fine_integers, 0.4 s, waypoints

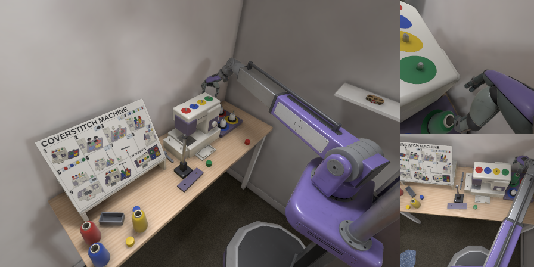R 813 -279 239, 1 -2 -100, 95 32 0, 66, tips 14 7 122, 24 88 123, 6 88 123, -8 31 77, -18 32 69. Base. Camera 203 705 921, 41 -63 -66, -79 -61 8
81309,-27855,23929,18241,25406,-151,6554,1449,744,12215,2412,8785,12300,642,8812,12335,-825,3149,7732,-1816,3228,6901,0,0,0

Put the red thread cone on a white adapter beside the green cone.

81658,-19528,30283,17910,25679,-137,6525,1458,749,12218,2407,8780,12301,638,8835,12336,-826,3166,7790,-1812,3260,7105,-3,6,-1
